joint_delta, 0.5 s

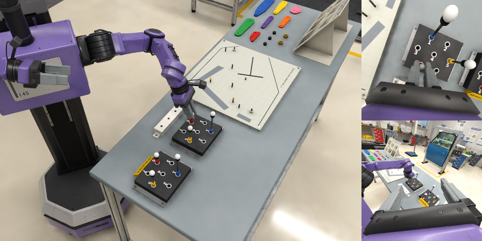R joints 137 43 82 138 69 17 32, 301 105 1196, 22 94 -25, 91 -11 40, 94. L joints 128 130 60 135 18 116 14, 318 515 882, 24 25 -94, 73 -68 0, 16. Torso joints 687. Base. Camera 1157 154 1869, -62 23 -75, 36 93 0

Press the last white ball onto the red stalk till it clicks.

R499491500492501500499500 L503504480485502482502484 T499 B500500500
